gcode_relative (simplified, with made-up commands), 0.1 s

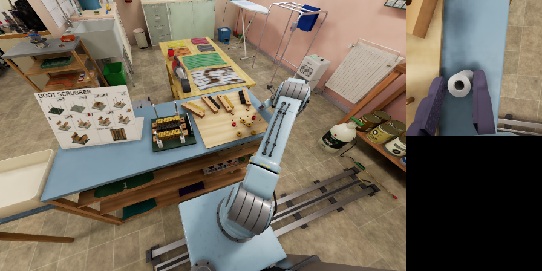R 596 -479 37, 53 14 -84, 26 -97 0, 33. Base. Head -19 52. Camera 12 160 665, 59 -20 -78, -32 -95 0

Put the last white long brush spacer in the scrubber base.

G4 P0
